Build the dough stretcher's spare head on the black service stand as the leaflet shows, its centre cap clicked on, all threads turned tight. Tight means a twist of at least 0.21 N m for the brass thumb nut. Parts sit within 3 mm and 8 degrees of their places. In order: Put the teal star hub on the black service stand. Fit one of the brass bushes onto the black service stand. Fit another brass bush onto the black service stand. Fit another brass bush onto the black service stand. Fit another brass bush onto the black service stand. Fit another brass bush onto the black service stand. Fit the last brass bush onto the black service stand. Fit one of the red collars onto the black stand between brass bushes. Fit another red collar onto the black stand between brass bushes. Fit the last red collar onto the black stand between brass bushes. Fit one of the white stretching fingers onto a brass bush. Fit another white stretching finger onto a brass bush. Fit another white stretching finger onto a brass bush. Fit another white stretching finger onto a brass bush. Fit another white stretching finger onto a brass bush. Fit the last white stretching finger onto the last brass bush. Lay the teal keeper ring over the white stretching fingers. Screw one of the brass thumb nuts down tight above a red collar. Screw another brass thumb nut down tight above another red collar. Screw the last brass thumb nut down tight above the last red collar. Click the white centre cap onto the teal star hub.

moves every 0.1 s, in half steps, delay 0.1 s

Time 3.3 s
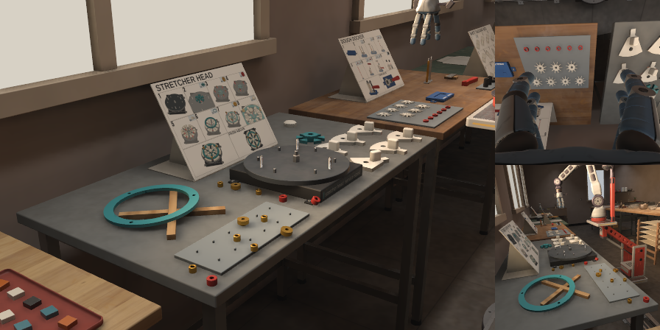C520 R661566764501600500440500420126t518426647i518574647m482574647r482426647e702453694

hold
R499504501
R497514503e494512503
R496528501e492526500
R496540501e489536500
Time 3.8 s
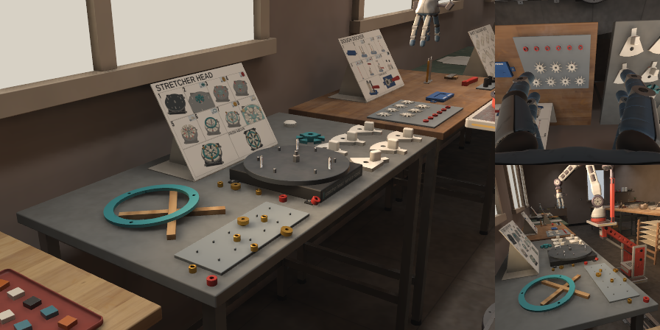C520 R661569764501600500440500420126t518426647i518574647m482574647r482426647e701455695

R499548501e489538503
R499550501e489538503
R500544500e492538500
R501540499e492538497
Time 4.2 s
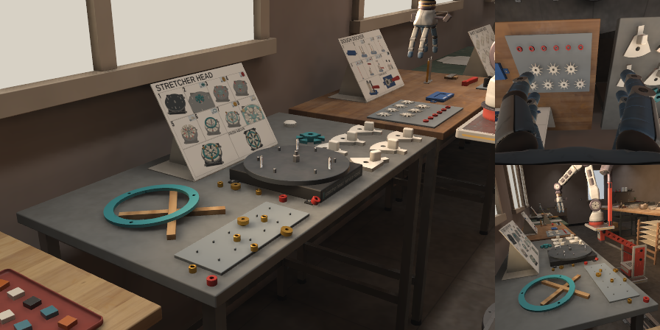C520 R660579765501600500440500420126t518426647i518574647m482574647r482426647e698464695

R500540500e493538496
R501540499e493538496
R501538499e493538496
R501540499e494538497
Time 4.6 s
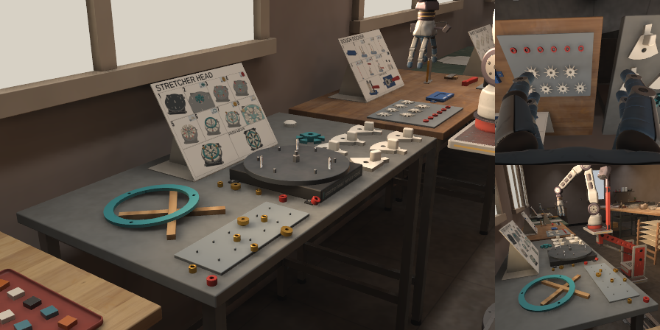C520 R660588764501600500440500420126t518426647i518574647m482574647r482426647e697472695

R501542499e494538497
R501538499e494538497
R501538499e496538496
R501536499e496538493
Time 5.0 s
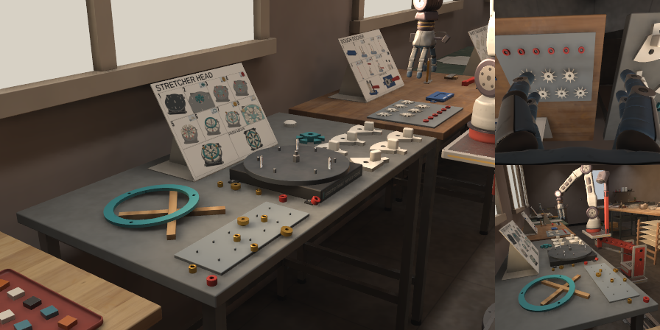C520 R661597764501600500440500420126t518426647i518574647m482574647r482426647e696481694

R501528499e499538487
R503514497e502524490
hold
hold
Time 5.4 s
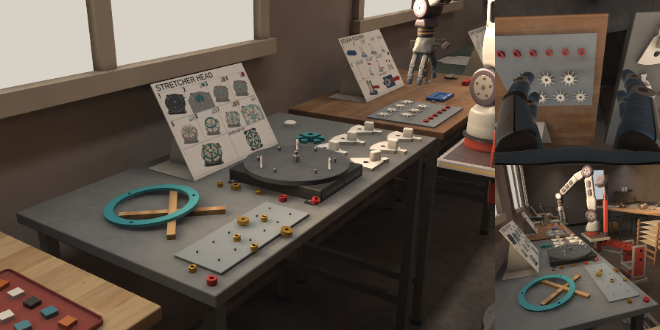C520 R661601764501600500440500420126t518426647i518574647m482574647r482426647e696486692

hold
hold
R485504493t500502500i500498500m500498500r500502500
R465508484t500505500i500495500m500495500r500505500
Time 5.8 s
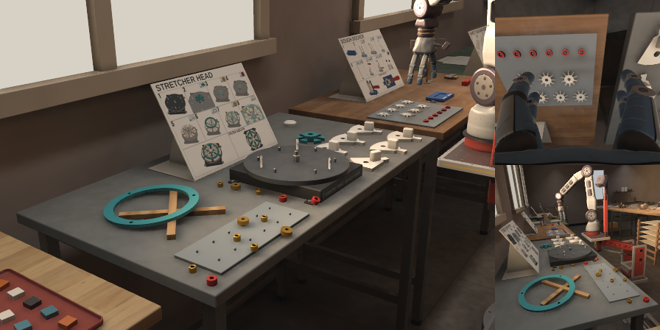C520 R660601763501600500440500420126t518427647i518573647m482573647r482427647e695486692

R441514474t500508500i500492500m500492500r500508500
R421518465t500510500i500490500m500490500r500510500
R408522458t500510500i500490500m500490500r500510500
R400524455t500507500i500490500m500490500r500510500
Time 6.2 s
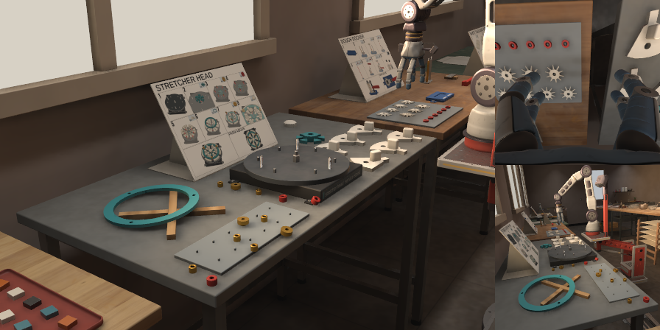C520 R644605756502600500440501420107t518439647i518561647m482561647r482439647e691486695

R396524454t500505500i500490500m500490500r500510500
R396524454500498503500t500505500i500489500m500489500r500511500
R397524452t500506500i500489500m500489500r500511500
R396522454t500507500i500489500m500489500r500511500
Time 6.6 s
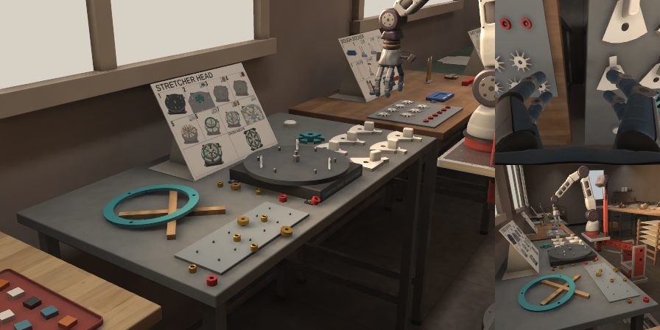C520 R625609746501600501441501419089t518445647i518550647m482550647r482450647e684487699

R394522452t500508500i500489500m500489500r500511500
R394524452t500508500i500490500m500490500r500510500
R396524454499498501500t500509500i500495500m500495500r500505500
R396524454t500509500i500496500m500496500r500504500
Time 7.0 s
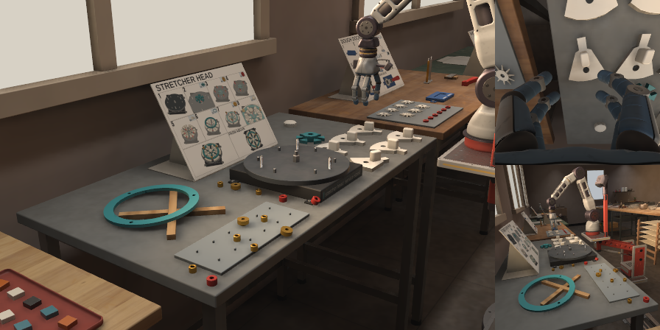C520 R599615734501600501441501419065t518457647i518537647m482537647r482463647e665492702

R396524454t500504500
R396524454t500505499i500489498m500489498r500512498
R396522454t500501500i500499500m500499500r500501500
R397522455t500502500i500500499m500500499r500500499
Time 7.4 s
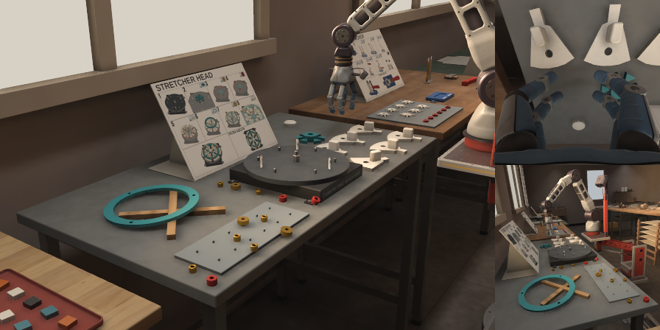C520 R576620723501600501442501419052t518463647i518530646m482530646r482470646e648499701

R404522457t500502500i500505500m500505500r500495500
R414524461500498503500i500503500m500503500r500497500
R430522468
R445522475
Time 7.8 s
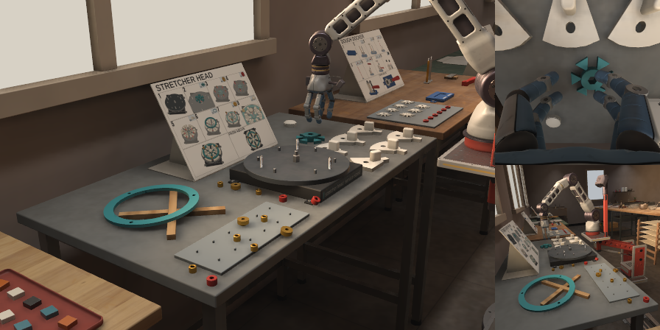C520 R558625714501600501442501418054t518465647i518535646m482535646r482466646e634508699

R466522486499500501500
R483522494
R494512497
hold
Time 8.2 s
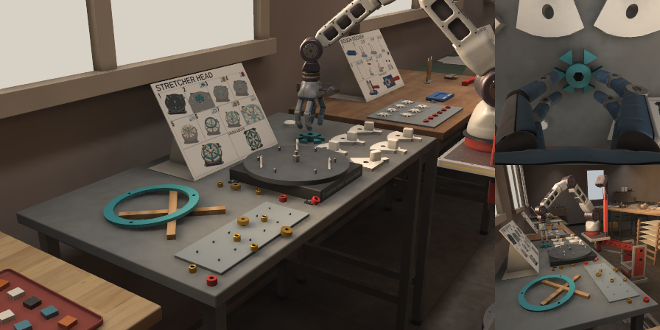C520 R553629712501600500442501418054t518465647i518535646m482535646r482465646e630512699

hold
hold
R501514499
R504528496
R504534496
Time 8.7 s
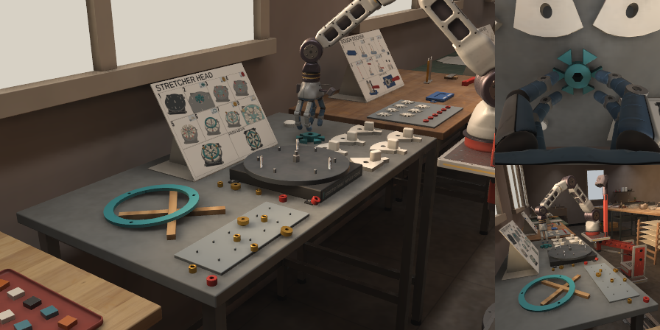C520 R553631712500600500442500418054t518465647i518535646m482535646r482465646e629513699

R501530499
R500526500
R500518500
R500510500
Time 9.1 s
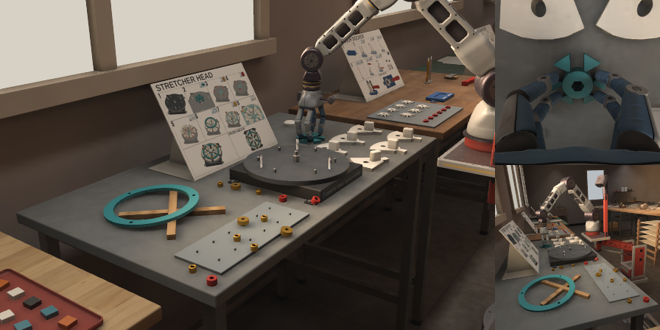C520 R554638711500600500442500418054t518465647i518535646m482535646r482465646e626515699

hold
hold
Rt500502500i500499500m500499500r500501500
Rt500505500i500495500m500495500r500505500
Rt500508500i500492500m500492500r500508500
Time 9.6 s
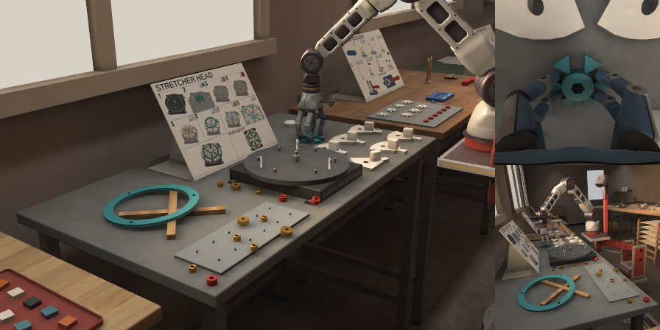C520 R554638711500600500442500418051t518467647i518534646m482534646r482467646e626515699

Rt500510500i500489500m500489500r500510500
Rt500505499i500494499m500494499r500506499
Rt500501500i500501500m500501500r500501500
Rt500506498i500491498m500491498r500509498
Rt500514496i500480494m500480494r500519494
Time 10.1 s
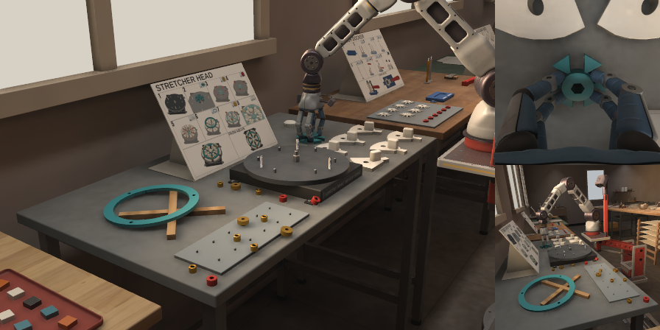C520 R554638711500600500442500418037t518474646i518527646m482527646r482474646e626515699

R500498500t500519493i500472490m500472490r500527490
R500494500t500518494i500474490
R500488500i500476491m500475491r500525491
R500482500t499516494m500476491r500524491
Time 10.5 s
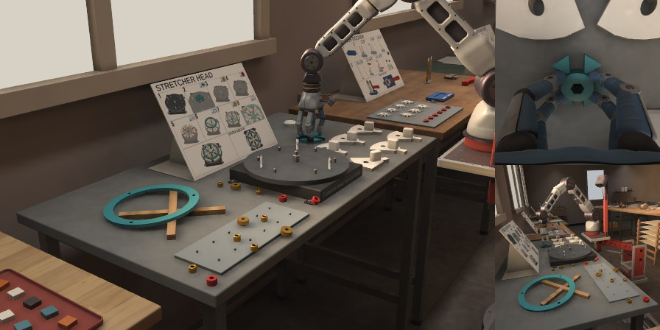C520 R554638711500600500442500418032t519476646i518524646m482524646r482476646e626515699

R500476500t499516495i500477492m500477492r500523492
R499474499t499515495i500478492m500478492
R500478500r500522492
R500488500
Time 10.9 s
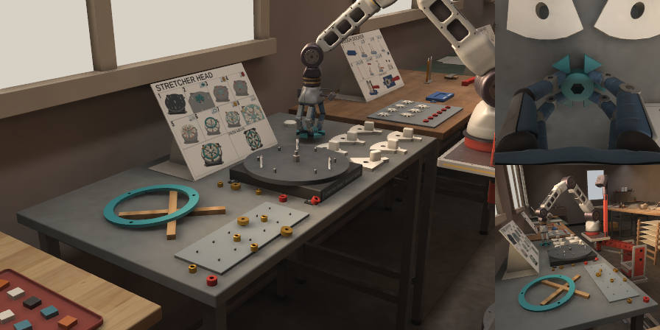C520 R554632711500600500442500418032t519476646i518524646m482524646r482476646e629512699

Ri500479492m500479492
Rt500514495
R500498500
R500496500500498500500
R500480500
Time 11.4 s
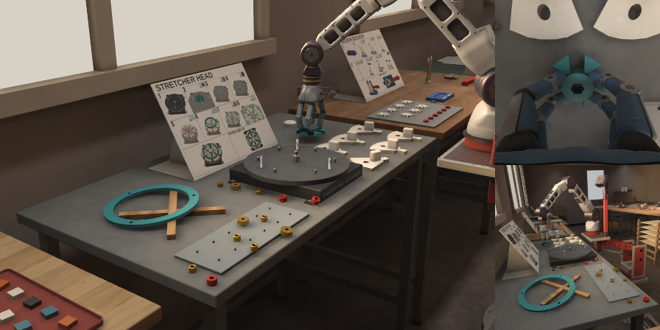C520 R553632711500600500442500418032t519476646i518524646m482524646r482476646e629512699

R500460497500498500500
R496436479500494500500
R489426457500490500500
R481436426500486500500
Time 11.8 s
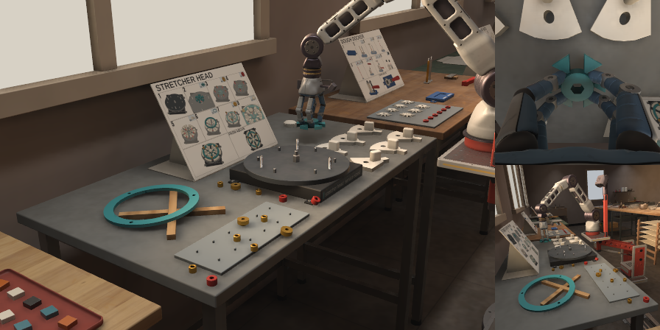C520 R553621708500600500446500416032t519476646i518524646m482524646r482476646e634508696

R475460401500484500500
R473480387500482500500
R473492384499480499500
R471498382499480499500
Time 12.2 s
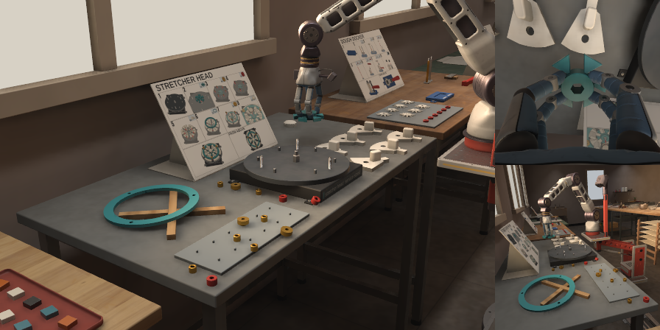C520 R548613686500600501457501410032t519476646i518524646m482524646r482476646e632508685

R471496382499480501500
R471498382499480501500
R473496384500480500500
R470498384500482500500
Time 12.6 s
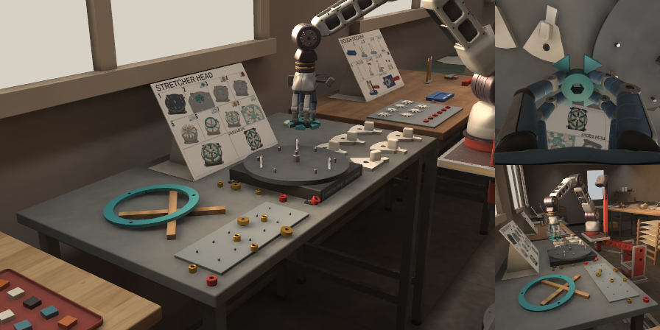C520 R542613660500600501471501404032t519476646i518524646m482524646r482476646e628513673

R471496385497482500500
R474498391497484500500
R475498401499486501500
R478502415500490500500
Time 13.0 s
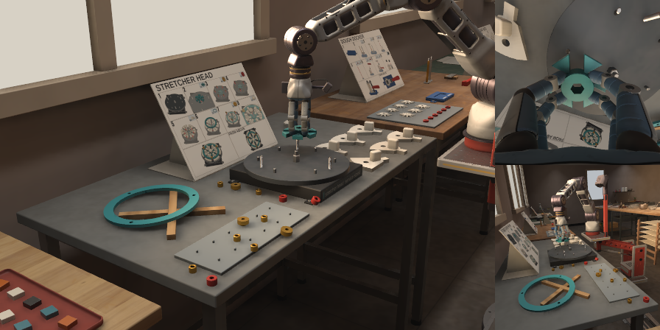C520 R537612635500600500483500401032t519476646i518524646m482524646r482476646e622522662

R482506433500492500500
R491510456t499515495i501478492m501479492r501522492
R496512476i501478492m501479492r501522492
R497510489i501479492m501479492r501522492
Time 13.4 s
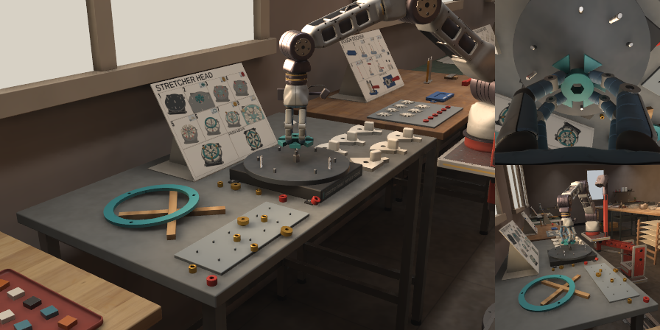C520 R534614623500600501488501401032t519476646i518524646m482524646r482476646e619527656

Ri501479492m501479492r501522492
Ri501479492m501479492r501522492
Ri501479492m501479492r501522492
Ri501479492m501479492r501522492
R503502500500498500500i501479492m501479492r501522492
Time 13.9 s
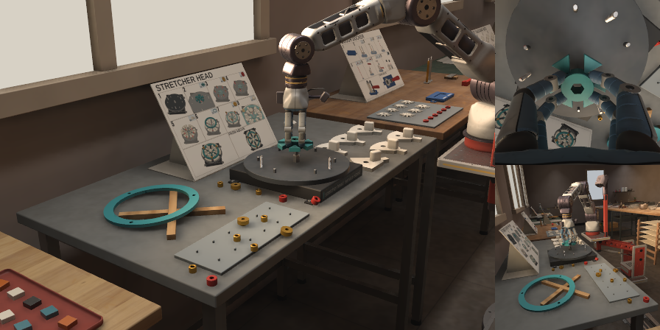C520 R534615622500600500488500401032t519476646i518524646m482524646r482476646e619528656

R506506500i501479492m501479492r501522492
R503510500i501479492m501479492r501522492
R500510500i502479492m502479492r501522492
R500510500i502479492m502479492r502522492
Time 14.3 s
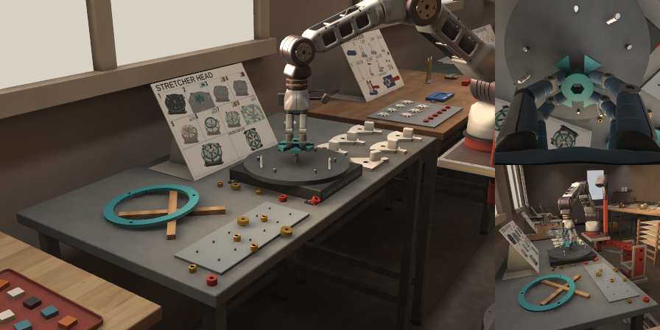C520 R534617622500600500489500401032t519476646i518524646m482524646r482476646e619528656

R500510500i502479492m502479492r502522492
R500510500i502479492m502479492r502522492
R500510500i502479492m502479492r502522492
R500510500i502479492m502479492r502522492
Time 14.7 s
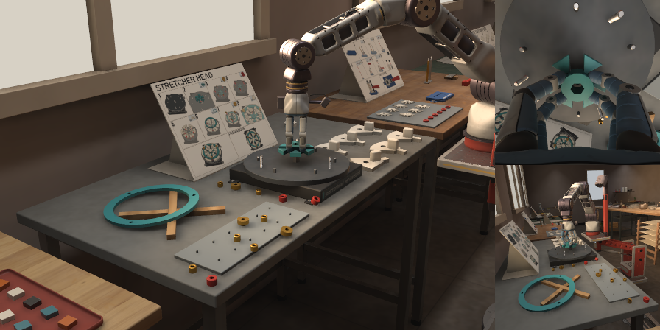C520 R534619622500600500489501401032t519476646i518524646m482524646r482476646e619529655

R500510500i502479492m502479492r502522492
R500510500i502479492m502479492r502522492
R500510500i502479492m502479492r502522492
R500510500i502479492m502479492r502522492
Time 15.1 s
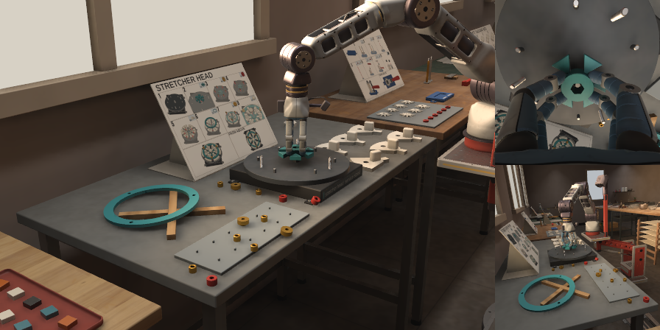C520 R534622622500600500489500401032t519476646i518524646m482524646r482476646e618529655

R500510500i502479492m502479492r502522492
R500510500i502479492m502479492r502522492
R500510500i502479492m502479492r502522492
R500510500i502479492m502479492r502522492
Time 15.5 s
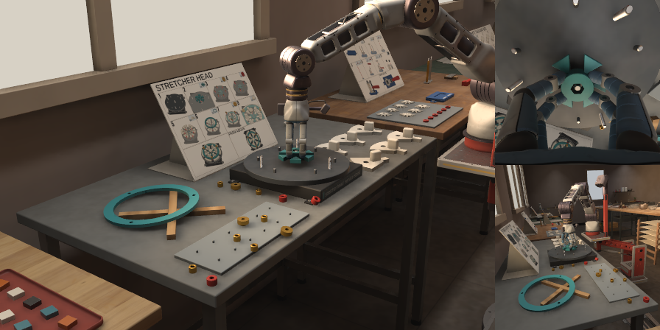C520 R534624622500600500489500401032t519476646i518524646m482524646r482476646e618530655

R500510500i502479492m502479492r502522492
R499510501i502479492m502479492r502522492
R499510501i502479492m502479492r502522492
Ri502478492m502479492r502522492
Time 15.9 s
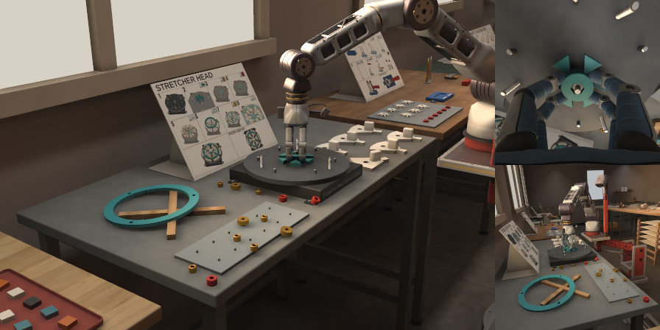C520 R534626622500600500489500401032t519476646i518524646m482524646r482476646e617531655

Ri502478492m502479492r502522492
R500500500i502478492m502478492r502522492
Rt499515495i502478492m502478492r502522492
Ri502478492m502478492r502522492
Ri502478492m502478492r502522492
Ri502478492m502478492r502522492
Ri502478492m502478492r502522492
Rt499507498i501489497m501489497r501512497
Rt501500500i500499500m500499500r500501500
Rt500499500i500501500m500501500r500499500
hold
Rt499499500r500500499
Ri500501500m500501500r500499500
Rt500495500i500504500m500504500r500495500
Rt500494500i500506500m500506500r500494500
Rt500494500i500506500m500506500r500495500
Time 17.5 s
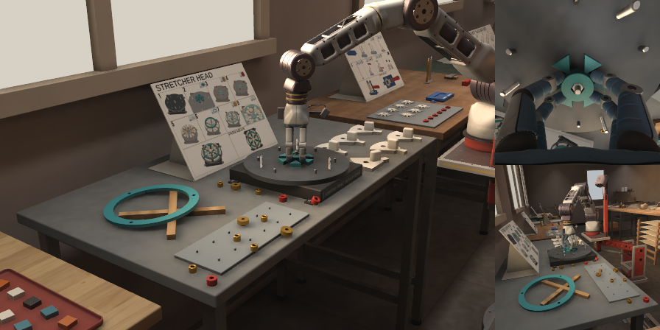C520 R534626622500600500489500401042t519471646i518529646m482529646r482471646e617531655

Rt500498500i500503500m500503500
R500492500r500500501
R500476500i500499500m500499500
R500458500
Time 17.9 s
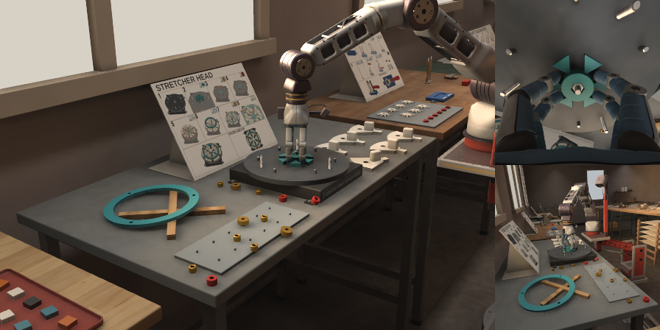C520 R534625622500600500489500401049t519468646i518533646m482533646r482468646e618530655

R500444500
R501442501
R500450500
R500466500
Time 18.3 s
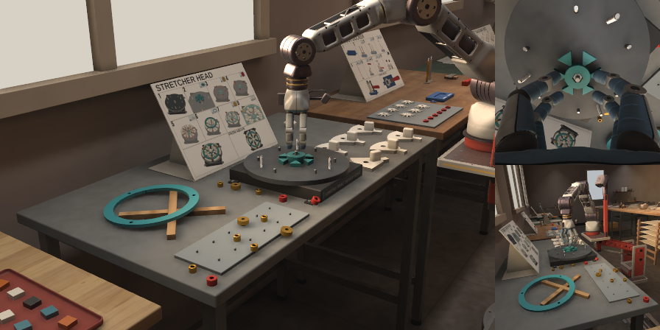C520 R534613622500600500489500401049t519468646i518532646m482532646r482468647e620527656

R500484500
R500496500
hold
hold
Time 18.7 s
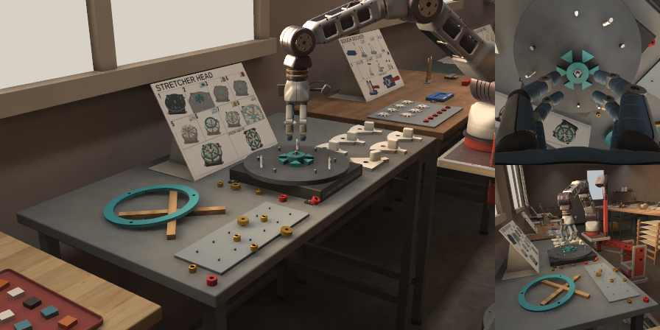C520 R534610622500600500489500401049t519468646i518532646m482532646r482468647e620526656

B500502503
B500508510
B500517521
B500527532
B501536542
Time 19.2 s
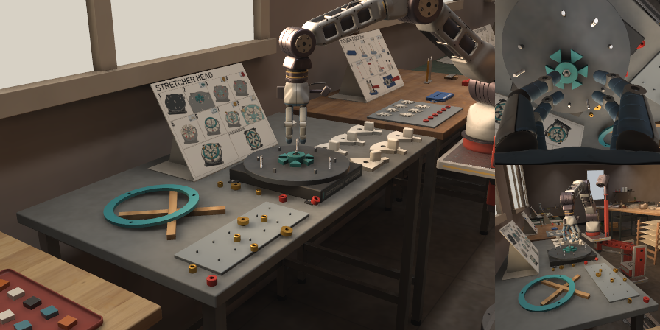C520 R532610608500600500493500400048t519468646i518532646m482532646r482468647e616526643

B503544551
B505551559
B507557565
B511561570
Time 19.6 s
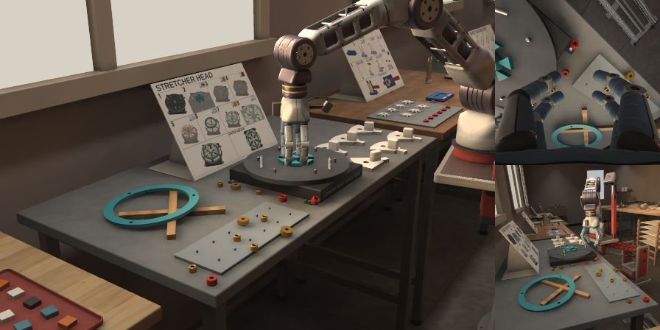C520 R528610556500600500510500400048t519468646i518532646m482532646r482468647e604526601

B515564573
B519565575
B523564576
B525560574
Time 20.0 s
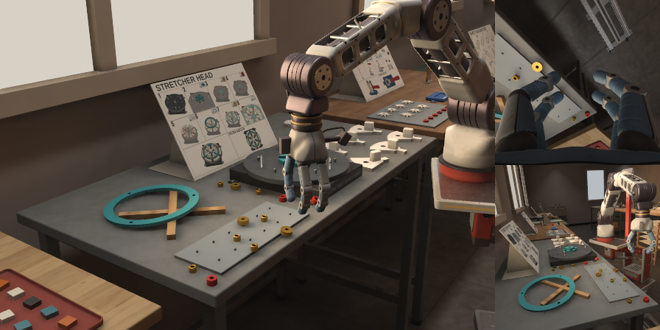C520 R531610486500600501532501405048t519468646i518532646m482532646r482468647e594526547

B528556571
B529550566
B528544560
B525536552
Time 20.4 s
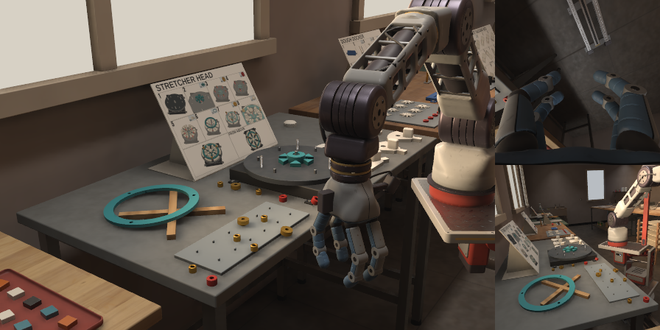C520 R543610426500600501551501414048t519468646i518532646m482532646r482468647e591526501

B522529543
B518521534
B513514524
B507508512
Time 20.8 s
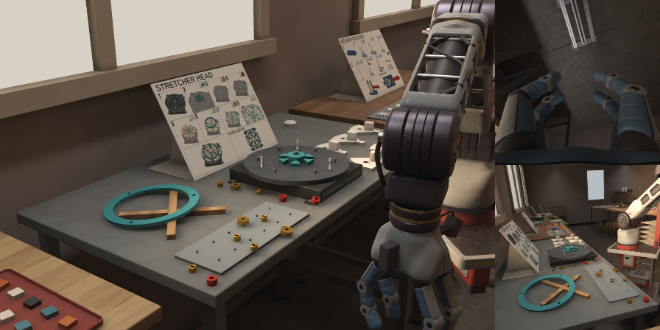C520 R554610395500600501561501421048t519468646i518532646m482532646r482468647e592526478

hold
hold
hold
hold
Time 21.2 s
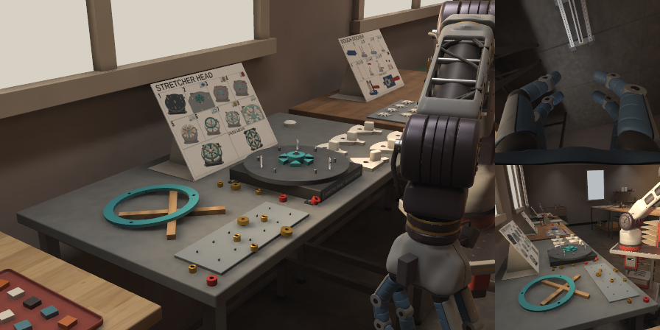C520 R555610392500600501562501422048t519468646i518532646m482532646r482468647e592526477

hold
R493502518t500503500i500497500m500497500r500504499
R484504538499498501500t500506500i500494500m500494500r500508499
R473508563499496501500t500509501i500491501m500491501r500510500
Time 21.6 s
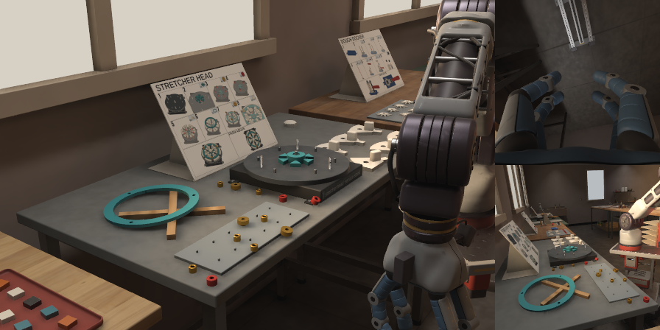C520 R553611396499600500563500422043t519471646i518529646m482529646r482472646e591523480

R462512585499494501500t500504500i500496500m500496500r500504500
R454512601497492503500t500504500i500495500m500495500r500504500
R454512607499492504500i500497499
R451512610499490504500t500508498i500489497m500489497r500511497
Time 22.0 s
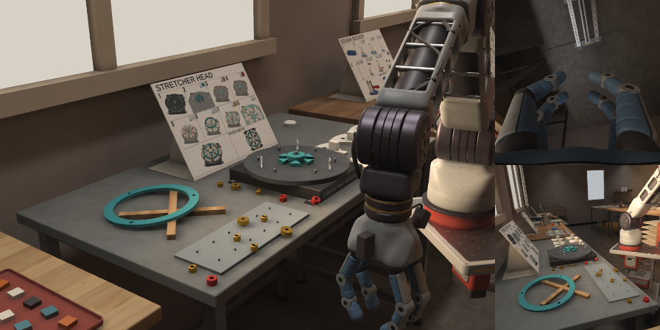C520 R543613417498600498567500426030t519477646i518523646m482523646r482478646e589512493

R451514610499490504500t500502500i500498500m500498500r500502500
R452514611497490506500t500503499i500496499m500495499r500505499
R452514611496490504500t500499501i500503502m500503502r500496502
R452512611496488504500i500502501m500502501r500497501
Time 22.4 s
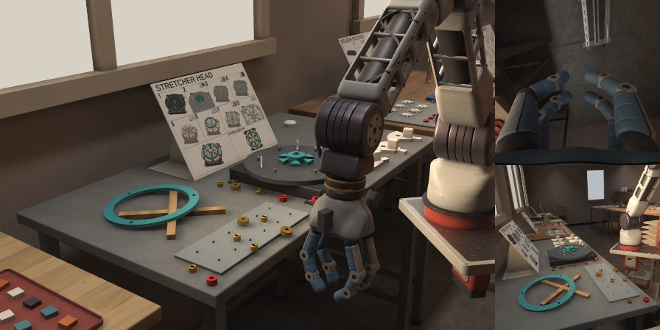C520 R532616441495600495573500431022t519481646i518518646m482518646r482483646e587504507

R451514610499488504500
R451514610499490504500
R451514610496490504500
R454512610496488504500
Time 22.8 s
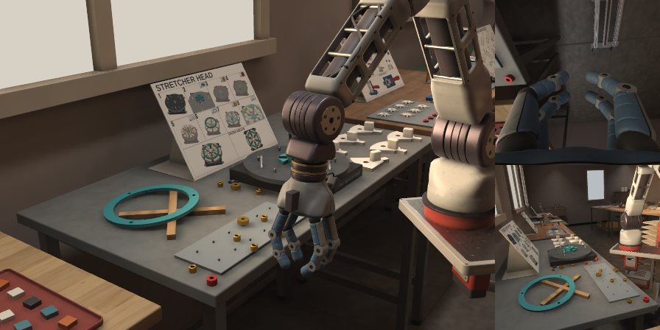C520 R521619465493599491578499438025t519480647i518520646m482520647r482480646e584500520

R452512611499488504500
R451514610499490504500
R452514608497492503500
R455514603497492503500
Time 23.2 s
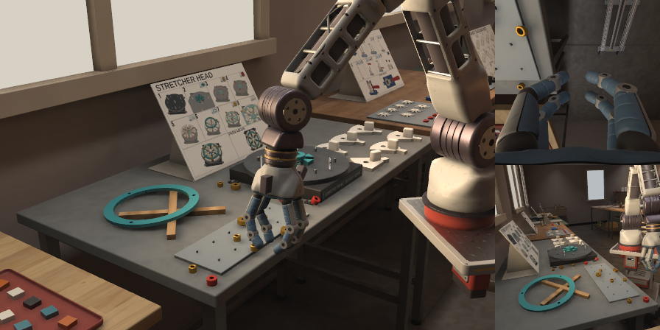C520 R510622489492599487583499445025t519480647i518520646m482520647r482480646e580499530

R458514594499494504500
R465516576500496503500
R474516559500496500500
R483520539
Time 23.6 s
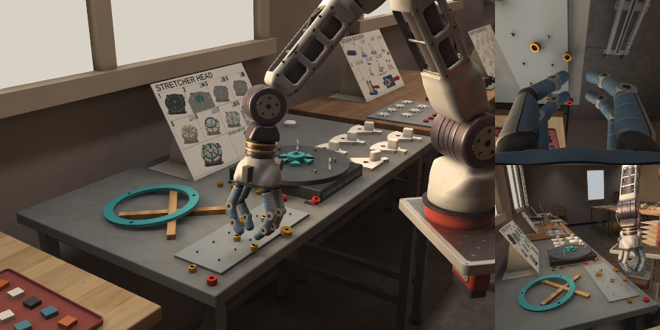C520 R502626506492599485585499448025t519480647i518520646m482520647r482480646e575500537

R490520521
R497512506501500501500
hold
R500500500
